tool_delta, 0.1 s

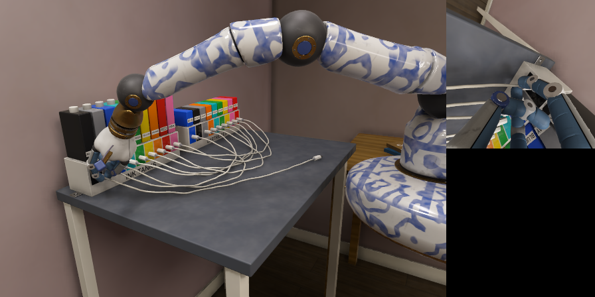R -296 295 728, -48 82 31, -68 -57 45, 15, tips 0 28 100, 8 -1 146, -9 -2 146. Base. Camera 352, -1 31 95, 100 4 0

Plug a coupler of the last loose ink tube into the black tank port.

R499488496500500500499t500500503i492511497m508510497 B500500500
